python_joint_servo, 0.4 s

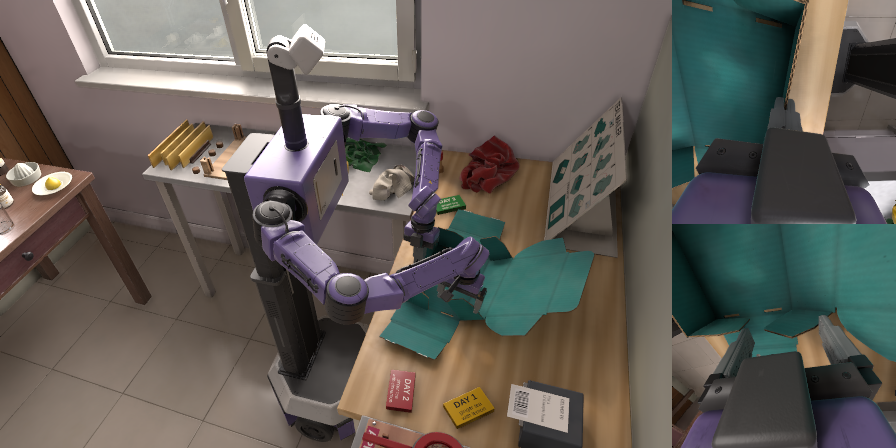R joints 81 38 89 87 -58 -97 0, 531 -144 98, -9 13 -99, 97 -21 -12, 94. L joints 76 30 86 111 -75 -89 5, 388 3 73, -5 -17 -98, -98 22 1, 3. Torso joints 824. Base. Camera 610 -1069 1219, -31 68 -66, 94 32 -11
right.servo_j([1.408, 0.669, 1.559, 1.517, -1.017, -1.697, -0.002])
right.gripper.move(0.094)
left.servo_j([1.329, 0.519, 1.494, 1.935, -1.310, -1.550, 0.089])
left.gripper.move(0.003)
torso.move(0.824)
base.move(0.000, 0.000, 0.000)

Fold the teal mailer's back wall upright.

right.servo_j([1.388, 0.758, 1.542, 1.783, -1.124, -1.651, 0.157])
left.servo_j([1.311, 0.516, 1.489, 1.915, -1.340, -1.534, 0.078])
left.gripper.move(0.000)
base.move(0.000, 0.000, -0.001)
